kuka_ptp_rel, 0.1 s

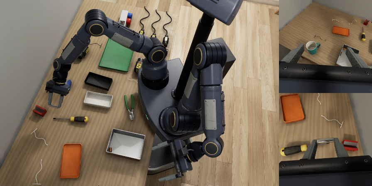R joints 0 51 -16 86 64 34 54, 630 -159 135, 45 53 -71, 84 -52 14, 44. L joints 73 -37 -7 138 52 67 66, 248 348 359, 80 -11 -58, -14 -99 -1, 110. Torso joints 579. Base. Camera 415 501 1290, -18 -44 -88, -95 32 4

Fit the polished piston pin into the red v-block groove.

R: PTP_REL {A1 0.36, A2 2.31, A3 -2.30, A4 -5.39, A5 -1.68, A6 2.93, A7 6.20}
R: GRIP(33.9)
